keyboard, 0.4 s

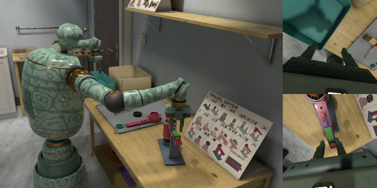R 183 605 1059, 0 100 0, 100 0 3, 34. L -325 582 1868, 0 100 0, 74 0 -67, 80. Base. Camera 792, 1 38 93, 100 -3 0

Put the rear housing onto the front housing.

R> a25 r16 w87 e14 z14
